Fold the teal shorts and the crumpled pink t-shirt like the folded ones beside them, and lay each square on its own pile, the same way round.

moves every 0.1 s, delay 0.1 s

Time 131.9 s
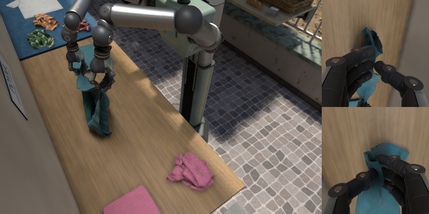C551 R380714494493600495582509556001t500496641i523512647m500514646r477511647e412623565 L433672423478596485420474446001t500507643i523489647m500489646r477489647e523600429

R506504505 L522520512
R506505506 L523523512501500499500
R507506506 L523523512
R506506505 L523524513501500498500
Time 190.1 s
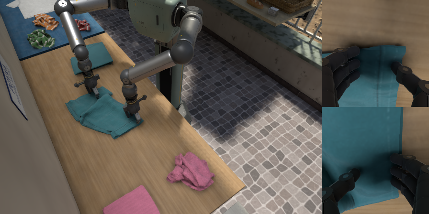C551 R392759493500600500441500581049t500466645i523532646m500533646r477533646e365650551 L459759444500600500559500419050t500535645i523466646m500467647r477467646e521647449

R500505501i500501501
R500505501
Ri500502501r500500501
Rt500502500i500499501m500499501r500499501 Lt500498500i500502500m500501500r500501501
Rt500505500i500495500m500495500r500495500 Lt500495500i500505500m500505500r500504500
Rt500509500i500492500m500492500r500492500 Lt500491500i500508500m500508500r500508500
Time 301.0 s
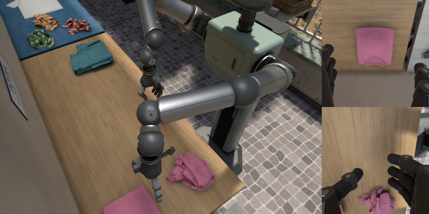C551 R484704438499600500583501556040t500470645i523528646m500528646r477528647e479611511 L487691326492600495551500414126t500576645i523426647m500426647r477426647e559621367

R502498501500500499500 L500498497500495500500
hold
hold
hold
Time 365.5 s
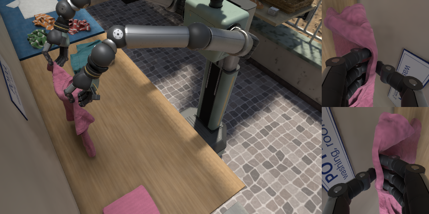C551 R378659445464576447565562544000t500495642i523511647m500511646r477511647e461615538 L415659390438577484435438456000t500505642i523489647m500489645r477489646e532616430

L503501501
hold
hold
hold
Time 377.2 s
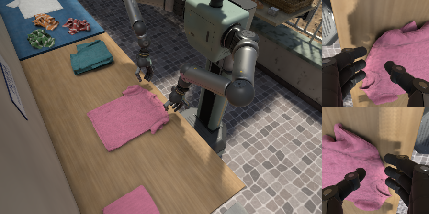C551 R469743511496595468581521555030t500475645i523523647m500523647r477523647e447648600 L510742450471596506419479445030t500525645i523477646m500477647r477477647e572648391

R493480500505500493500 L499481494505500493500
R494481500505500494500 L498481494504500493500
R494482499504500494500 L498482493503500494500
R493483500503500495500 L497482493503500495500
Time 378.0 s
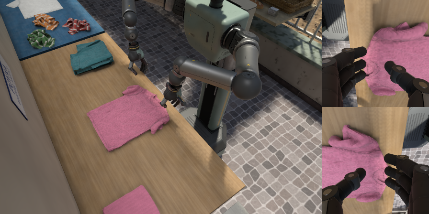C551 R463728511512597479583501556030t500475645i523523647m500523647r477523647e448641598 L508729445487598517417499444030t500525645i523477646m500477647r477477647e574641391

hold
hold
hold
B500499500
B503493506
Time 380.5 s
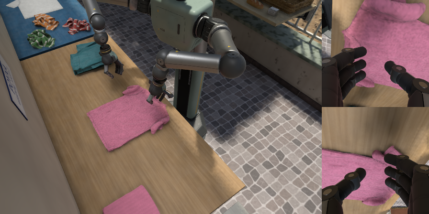C551 R428728504518597484565500576030t500475645i523523647m500523647r477523647e391641584 L488728452485598514435500424030t500525645i523477646m500477647r477477647e567640418

R498499495500497501500t500499500i500501500m500501500r500501500 L499500504500497500500t500502500i500499500m500499500r500498500
R495500489500495501500t500496500i500505500m500505500r500505500 L498500508500495499500t500505500i500495500m500495500r500495500
R494500484501493502500t500494500i500506500m500506500r500506500 L497500510499493498500t500506500i500494500m500494500r500494500
R494500483501492502500 L496500511499492498500
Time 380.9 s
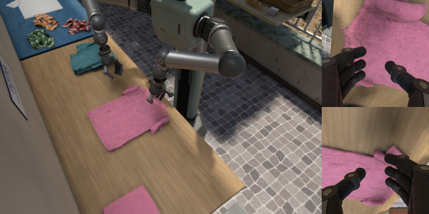C551 R427728502518597485562500578032t500474645i523524647m500524647r477524647e391640581 L488728454485598513438501421032t500526645i523476647m500476647r477476647e566640418

R494500481500491502500 L496500513500491498500
R493500481500491503500 L497500514500491498500
R492500479500490503500 L496501515499490498500
R491501478500489503500 L495502515499489498500
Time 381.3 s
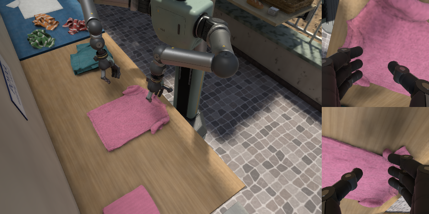C551 R423728492516598489550502587042t500469645i523529647m500529647r477529647e392639568 L486728459486599510451502413041t500530645i523471647m500471647r477471647e557639419

R490502476501488504500 L495502517499488497500
R490503476501487504500e509493467 L495503517499487497500
R490503476500486504500 L495504517499486497500
R490502475500486504500 L494504518499486497500e473492508
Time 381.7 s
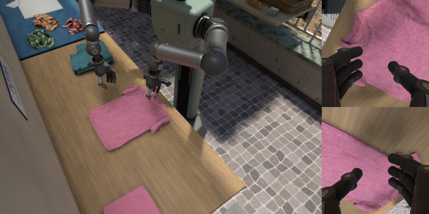C551 R419729483514599493535502594042t500469645i523529647m500529647r477529647e395637558 L483729465489599507466502406042t500531645i523471647m500471647r477471647e549639420

R490503476501486504500 L494504518499486497500e473488510
R489504476501486504500 L494505518499486497500e472493511
R490505477500486504500 L494506518499486497500e473499510
R490505477500485504500 L495506518499485497500e474502510
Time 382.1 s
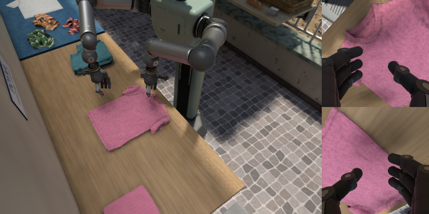C551 R414731472509599497514502599042t500469645i523529647m500529647r477529647e400635545 L480732473492600503486502401042t500531645i523471647m500471647r477471647e537636424

R490505478500485504500 L495506518500485497500e475497513
R490506479501486505500 L495507517500485497500e475492516
R491506481501486504500 L495507516499486497500e476496515
R492506482500486504500 L495507516499486497500
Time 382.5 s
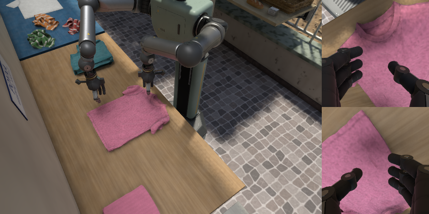C551 R409734462504600499491501600042t500469645i523529647m500529647r477529647e407635533 L478735480497600501509502400042t500531645i523471647m500471647r477471647e525634430

R492507484500486503500 L495507516500486498500
R492507485500487502500 L496507514500487499500
R492508486500488501500 L497508513499488500500
R493509488499488501500 L497509513500488500500
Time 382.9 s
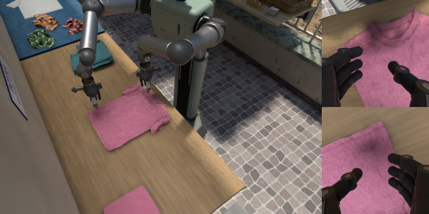C551 R405737454500600500471500596042t500469645i523529647m500529647r477529647e413637524 L475738486500600500530500404042t500531645i523471647m500471647r477471647e517636435

R494510490499489500500 L497509512500489500500
R495511491500490500500e510517486 L497509511500490500500
R495510492500491500500e510521486 L498508509500491500500
R496509493500491500500e509518488 L499507508500492501500
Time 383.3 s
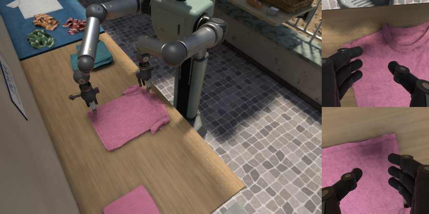C551 R402742449500600500455500589042t500469645i523529647m500529647r477529647e417642519 L473743492500600500545500411042t500531645i523471647m500471647r477471647e511641438

R496508494500492501500e509513489 L499507507500493501500
R498506496499494501500e509513492 L499506507500494500500
R500503498500497500500 L500503504500496500500
R501501501500499500500
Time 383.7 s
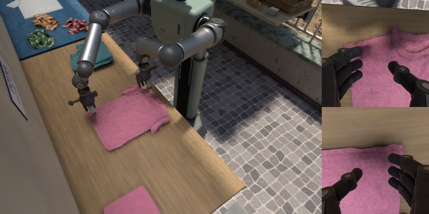C551 R400746446500600500445500583042t500469645i523529647m500529647r477529647e420648515 L473746494500600500555500417042t500531645i523471647m500471647r477471647e508644440

R501499501 L501499501
hold
R501499501 L501500501
R501502501 L501503500
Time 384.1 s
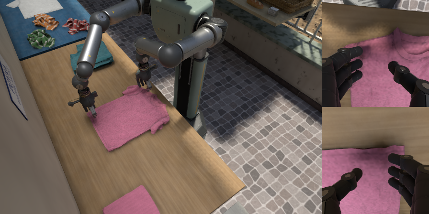C551 R400746446500600500444500583042t500469645i523529647m500529647r477529647e421649515 L472746495500600500556500417042t500531645i523471647m500471647r477471647e508644440

R501506501 L500505500
R502508501 L500508500
R502510502 L500510500
R502511502 L500511500
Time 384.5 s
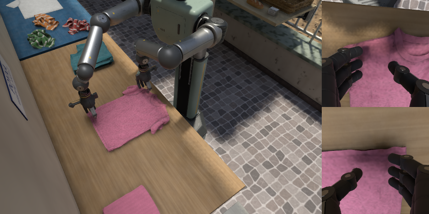C551 R400749446500600500444500583042t500469645i523529647m500529647r477529647e421650514 L472749494500600500556500417042t500531645i523471647m500471647r477471647e508646440

R502512501 L500512500
R502513500 L500513500
R503513500 L500513499
R503511501 L500512499
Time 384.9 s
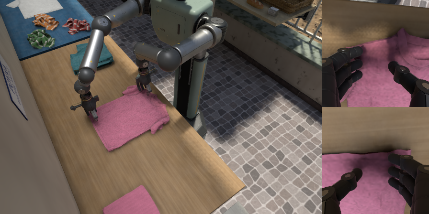C551 R401756445500600500444500583042t500469645i523529647m500529647r477529647e423655513 L472756494500600500556500417042t500531645i523471647m500471647r477471647e507651440

R502510501e506516496 L500510500
R501508501 L501508501
R502507502 L501507500e499502501
hold
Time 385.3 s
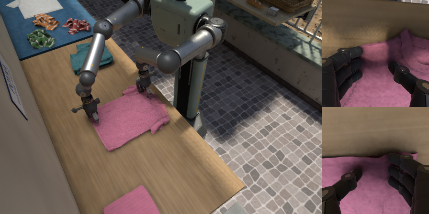C551 R401759445500600500444500583042t500469645i523529647m500529647r477529647e423659512 L472759494500600500556500417042t500531645i523471647m500471647r477471647e506653440

hold
L500503500
Rt500501499
Rt500502500i500498500m500498500r500498500 Lt500498500i500501500m500501500r500501500
Rt500506500i500495500m500495500r500495500 Lt500494500i500505500m500505500r500505500
Rt500509500i500491500m500491500r500491500 Lt500491500i500508500m500508500r500508500
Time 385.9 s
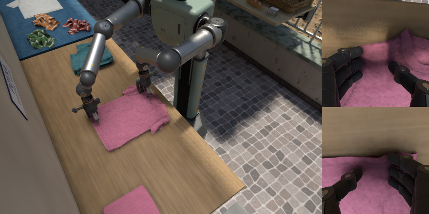C551 R401759445500600500444500583041t500470645i523528647m500528647r477528646e424659512 L471759494500600500556500417041t500531645i523471646m500471646r477472646e506653440

Rt500512500i500489500m500489500r500489500 Lt500488500i500511500m500511500r500511500
Rt500512500i500488500m500488500r500488500 Lt500488500i500512500m500511500r500511500
Rt500507500i500496500m500496500r500496500 Li500508500
Rt500513495i500494498m500494498r500494498 Lt500487495i500506498m500506498r500506498
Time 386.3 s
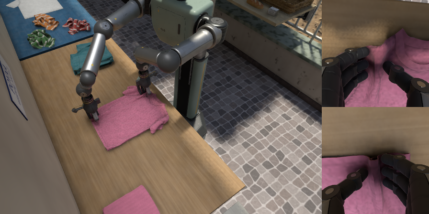C551 R401759445500600500444500583019t500480645i523517646m500517647r477517647e423659512 L471759494500600500556500417020t500520645i523483646m500483646r477483646e506653441

Rt500524488i500487495m500487495r500487495 Lt500476489i500512496m500512496r500512496
Rt500530483i500483493m500483493r500483493 Lt500470482i500516493m500516493r500516493
Rt500523487m500486495r500486495 Lt500477487i500513495m500513495r500513495
Ri500491497m500486495 Li500510496m500514495r500509496
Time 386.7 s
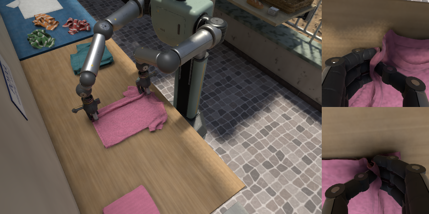C551 R401760445500600500444500583000t500495639i523504642m500512644r477505642e423659512 L471760494500600500556500417001t500506640i523494643m500488644r477495642e506653441

Rt500517491r500495499 Lt500482490i500506498m500514496r500505499
Rt500515492i500499501m500485495 L501500501t500483491m500514496r500503500
Rt500512494m500485496r500498500 Lt500485492i500503499
Rt500510495i500502502m500486496 Lt500486493i500502500m500513497
Rt500508497i500503502m500488497r500500501 Lt500489495i500501501m500512497r500501500
Rt500505498i500504502m500490497r500501501 Lt500491496i500500501m500511498r500500501
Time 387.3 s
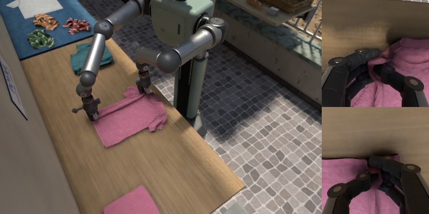C551 R401759445500600500444500583000t500496640i523500642m500513646r477503643e424659512 L472760494500600500556500417001t500505641i523497643m500487645r477497643e506653440

Rt500502499i500504502m500491498r500502501 Lt500493497i500499501m500509498r500499501
Rt500500501i500504503m500493499r500503502 Lt500496499i500498501m500508499r500498501
Rt500498502i500505503m500494500r500504502 Lt500498500i500497501m500506499r500498501
Rt500497502m500495499 Lt500500501i500497501m500505499r500497501
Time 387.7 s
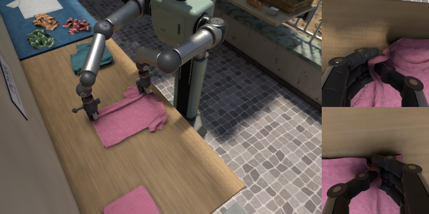C551 R401759445500600500444500583000t500494642i523505645m500512647r477506645e424659512 L471759494500600500556500417001t500506642i523495644m500488646r477495644e506653440

Rt500497502m500496499 Lt500501500m500504499r500497501
Ri500502501r500502501 Lt500502501i500498501r500497501
Rt500498502i500502501m500497500 Lt500502501i500498501m500503500r500498501
Rt500498501 Lt500502501m500502500r500498501
Rt500498501m500498500 Lt500502501i500498501r500498501
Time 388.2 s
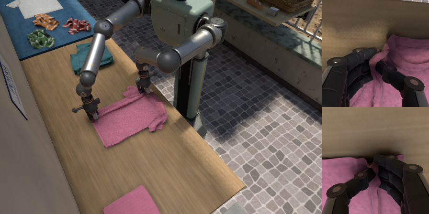C551 R401759445500600500444500583002t500491643i523507646m500511646r477508646e423659512 L471759494500600500556500417002t500509643i523492646m500489646r477492645e506653440

Lm500501500
hold
Rt500498501 Lt500498500i500498500m500503500r500497501
Ri500502501 Lt500487494m500514493
hold
Lt500488494
Lm500515493
Li500499501
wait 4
Rt500512495i500504501m500487494r500503501
Rt500514493m500487493
Rr500503501
Rm500486493
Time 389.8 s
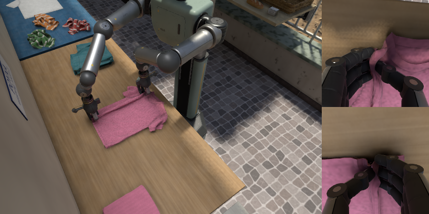C551 R401759445500600500444500583001t500492643i523509646m500510646r477509646e424659512 L471759494500600500556500417001t500507643i523489646m500489646r477490646e506653440

Rm500485493
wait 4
R502498500 L502497499
R502493499500499500500 L503492498500499500500
R503488498 L503488497
R504485498 L504486497
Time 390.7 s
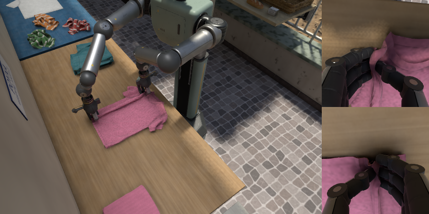C551 R401758445500600500444500583001t500493643i523511647m500511645r477510647e424659512 L472758493500600500556500417001t500507643i523489647m500489646r477489646e507652440

R505484498 L504485497
R504483498 L504484497
R504483497 L504483496
R504482497 L504483496
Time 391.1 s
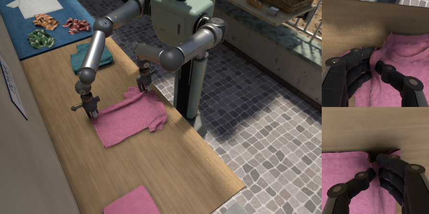C551 R402752443500600500443500582001t500493643i523511647m500511645r477511647e424655511 L473752492499600500557500418001t500507643i523488647m500489646r477489646e510648438

R504480497 L504481496
R504479497 L504480496
R504479498500501500500 L505479496500501499500e508482498
R503478499 L504478496e508476500
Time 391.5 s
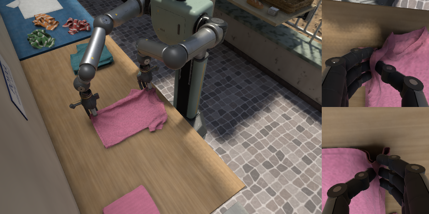C551 R404743441500600500443500582001t500493643i523511647m500511645r477511647e426649510 L475743489500600500557500418001t500507643i523488647m500489646r477489646e514640436

R504477499 L504477496e509471502
R503475499 L504476496e510475501
R502474500500501500500 L505474496499501500500
R502473501499503499500 L506474494499503500500
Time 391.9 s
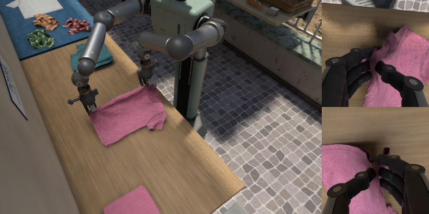C551 R405734440500600500444500583001t500493643i523511647m500511645r477511647e428645510 L476734487500600500556500417001t500507643i523488647m500489646r477489646e517631436

R501472502499504499500 L505472492499504499500
R500471503499504499500 L506471491499504498500e516479500
R500471505498505499500 L507471491498505499500e518469505
R499471507498506499500e495481510 L507471491498506499500e519468507
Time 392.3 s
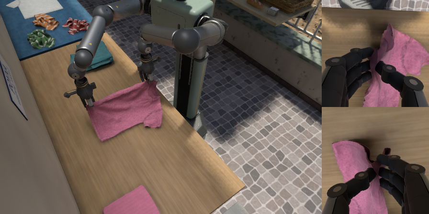C551 R405721439501600498449502586001t500493643i523511647m500511645r477511647e427636513 L479720483501600498551498414001t500507643i523488647m500489646r477489646e526618437

R498469509498507499500e495479511 L507470490498506498500e519474505
R498470509498507499500e495479513 L507470489498507498500
R498471509498508499500 L507471488497508499500
R497472511498508499500 L507472487497508499500e519478507
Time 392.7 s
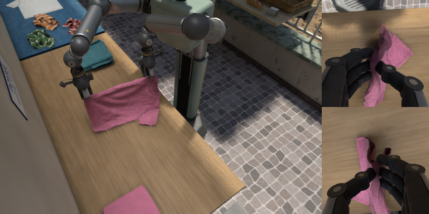C551 R404709442502600495457505590001t500493643i523511647m500511645r477511647e424628518 L482709479503600496543495410001t500507643i523488647m500489646r477489646e532610438

R498474512498508499500e493484516 L506474488498508499500e520475511
R497474514498509499500e494482517 L504474489498508499500e519478510
R496474517498510499500e493483518 L504474488498510499500e517484507
R495475518498511499500e493484520 L503475486497511499500e516487506
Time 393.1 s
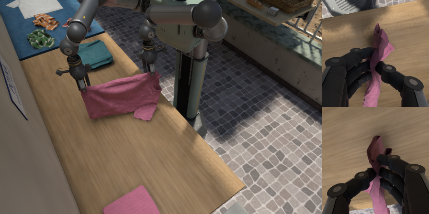C551 R402698446503600492469509595001t500493643i523511647m500511645r477511647e420619526 L484697473503600492531491405001t500507643i523488647m500489646r477489646e541600442

R495475520498512499500e493482523 L502476484497512499500e518482513
R495476522498513500500e493484524 L501477483498513500500e519481514
R496477523498513500500e494484525 L499477482498513500500e516486510
R496478524498514500500e494485525 L498478481498514500500
